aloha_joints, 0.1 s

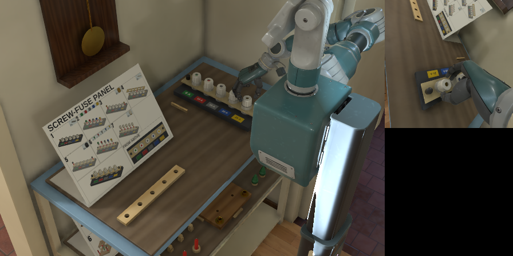R joints 46 90 -77 102 118 -31 -56, 413 -376 106, 0 0 -100, 71 70 0, 42, tips 15 18 125, 24 75 125, 6 75 125, -10 40 66, -21 39 59. Torso joints 759. Base. Camera -354 931 1309, 46 -58 -67, -79 -62 0
[0.803, 1.568, -1.352, 1.786, 2.051, -0.542, -0.976, 0.43, 0.015, 0.018, 0.125, 0.024, 0.075, 0.125, 0.006, 0.075, 0.125, -0.010, 0.040, 0.066, -0.021, 0.039, 0.059, 0.759, 0.000, 0.000, 0.000]

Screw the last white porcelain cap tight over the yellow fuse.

[0.855, 1.467, -1.323, 1.620, 2.195, -0.888, -1.443, 0.43, 0.015, 0.018, 0.125, 0.024, 0.075, 0.125, 0.006, 0.075, 0.125, -0.010, 0.040, 0.066, -0.021, 0.039, 0.059, 0.759, 0.000, 0.000, 0.000]
